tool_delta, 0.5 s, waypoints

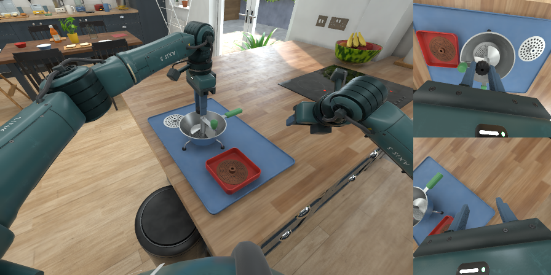R 277 312 420, 7 74 67, 100 0 -10, 61. L -19 314 501, 0 100 -1, -42 1 91, 28. Base. Head 11 41. Camera 486, 0 66 75, 100 0 0

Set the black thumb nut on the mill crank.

R500500500 L485524517500499483494 B500500500
